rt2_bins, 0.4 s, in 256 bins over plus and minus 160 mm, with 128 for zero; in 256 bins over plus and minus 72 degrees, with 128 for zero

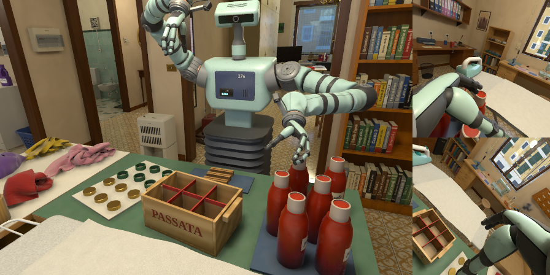R 513 -53 511, 0 0 -100, 100 0 0, 81, tips 13 -10 103, 18 89 104, 3 90 105. L 597 278 262, 72 -48 -50, -55 -83 0, 76, tips 12 5 105, 18 -84 106, 4 -84 106. Base. Camera 1214 334 534, -86 -37 -36, -38 92 -3

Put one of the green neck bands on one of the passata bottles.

0 128 128 128 128 128 128 0 128 128 128 128 128 128 128 128 128 129 132 129 124 122 133 13 128 128 128 128 128 128 128 128 128 128 128 128
